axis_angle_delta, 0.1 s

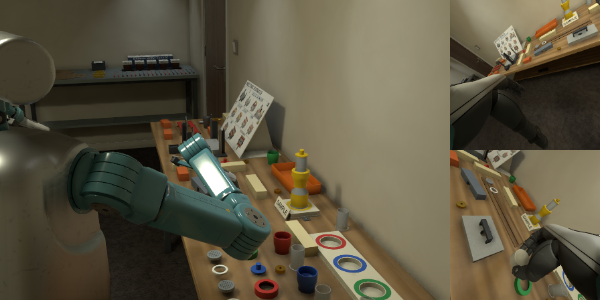R 531 -302 121, 0 0 -100, 86 -51 0, 33, tips 15 22 124, 21 70 126, 4 70 125. L 501 260 221, 0 0 -100, -94 34 0, 96, tips 15 12 123, 21 -106 124, 4 -106 125. Base. Camera -616 -652 699, 91 27 -32, 28 -96 -1

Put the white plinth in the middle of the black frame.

right position: 0.0 0.0 0.0; gripper: 1.8; thumb: 0.1 1.2 -0.2; index: -0.1 -0.9 -0.2; middle: 0.0 -0.3 -0.1
left position: 0.0 0.0 0.0
base: 0.1 0.2 -0.1
